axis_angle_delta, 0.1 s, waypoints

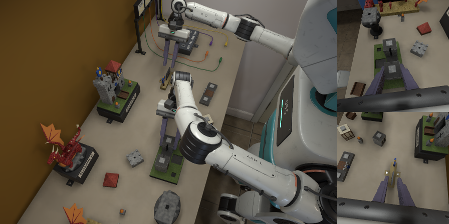R 589 -284 930, 2 42 -91, 100 -4 1, 28. L 467 90 895, -1 57 -82, 100 2 0, 44. Base. Camera 349 446 1715, 17 -51 -84, -95 -31 0

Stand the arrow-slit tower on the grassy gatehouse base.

right position: 0.1 0.0 -0.1; rotation: 0.87 0.01 0.50 0.9
left position: 0.0 0.0 -1.1; rotation: 0.17 -0.17 -0.97 0.6; gripper: 3.4
base: 0.0 0.0 0.0
